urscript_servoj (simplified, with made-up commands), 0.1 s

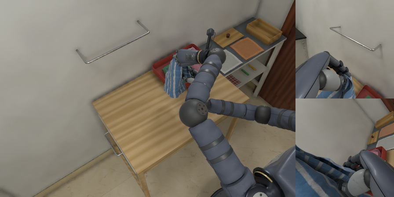R joints 50 -4 -54 74 135 79 -21, 723 7 1116, 96 26 -9, 26 -96 0, 21, tips 15 29 124, 21 65 125, 4 65 126, -13 64 122, -28 66 109. L joints 121 8 -113 75 62 -78 149, 723 34 1272, 70 -26 -67, -44 -89 -10, 0, tips 10 -52 120, 22 -54 125, 4 -60 127, -11 -45 119, -28 -52 109. Torso joints 748. Base. Camera 43 551 2099, 53 -24 -81, -51 -86 -8
right: servoj([0.8679, -0.0690, -0.9406, 1.2879, 2.3635, 1.3873, -0.3646])
right: rq_move(199)
right: set_thumb([0.015, 0.029, 0.124])
right: set_index([0.021, 0.065, 0.125])
right: set_middle([0.004, 0.065, 0.126])
right: set_ring([-0.013, 0.064, 0.122])
right: set_little([-0.028, 0.066, 0.109])
left: servoj([2.1101, 0.1350, -1.9808, 1.3064, 1.0778, -1.3527, 2.6004])
left: rq_move(255)
left: set_thumb([0.010, -0.052, 0.120])
left: set_index([0.022, -0.054, 0.125])
left: set_middle([0.004, -0.060, 0.127])
left: set_ring([-0.011, -0.045, 0.119])
left: set_little([-0.028, -0.052, 0.109])
set_torso([0.748])
set_base([0.000, 0.000, 0.0000])

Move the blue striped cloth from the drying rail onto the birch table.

right: servoj([0.8914, -0.0860, -0.9689, 1.2528, 2.3635, 1.4455, -0.3347])
right: rq_move(200)
right: set_thumb([0.015, 0.028, 0.124])
left: servoj([2.1096, 0.1343, -1.9807, 1.3061, 1.0781, -1.3535, 2.6013])
left: set_thumb([0.021, -0.082, 0.099])
left: set_index([0.020, -0.031, 0.114])
left: set_middle([0.005, -0.045, 0.119])
left: set_little([-0.028, -0.051, 0.109])
set_base([0.000, 0.000, 0.0004])
